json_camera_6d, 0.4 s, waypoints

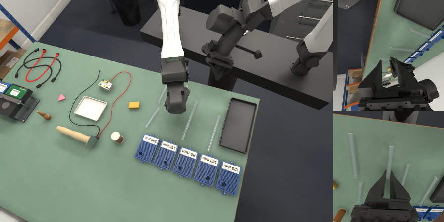R 66 -54 785, 13 41 90, 93 27 -25, 13. L 192 -140 718, -38 63 68, 11 76 -64, 38. Camera 731, -10 -42 -90
{"right": {"position": [0.066, -0.054, 0.785], "rotation": [0.348, -0.871, 0.346, 0.929, 0.271, -0.253], "gripper": 0.013}, "left": {"position": [0.192, -0.140, 0.718], "rotation": [0.917, 0.166, 0.363, 0.115, 0.761, -0.638], "gripper": 0.038}}

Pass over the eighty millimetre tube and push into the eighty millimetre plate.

{"right": {"position": [0.063, -0.068, 0.771], "rotation": [0.350, -0.883, 0.312, 0.915, 0.250, -0.317], "gripper": 0.003}, "left": {"position": [0.182, -0.135, 0.726], "rotation": [0.878, 0.388, 0.279, -0.037, 0.636, -0.770], "gripper": 0.039}}
